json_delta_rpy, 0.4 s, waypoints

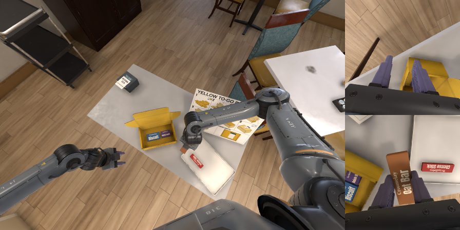R 291 -146 922, 0 0 -100, -83 -56 0, 35. L 342 230 953, -3 -26 -97, 99 -13 0, 40. Base. Head -20 69. Camera 212 -19 1703, 34 -13 -93, -35 -94 0

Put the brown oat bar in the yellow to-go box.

{"right": {"position": {"x": 82.7, "y": 65.8, "z": -1.8}, "rotation": {"roll": -0.2, "pitch": 0.0, "yaw": -31.6}, "grip": 0.32}, "left": {"position": {"x": 0.4, "y": 0.1, "z": -0.1}}, "base": {"forward": 0.1, "left": 0.0, "turn_left": 0.0}}
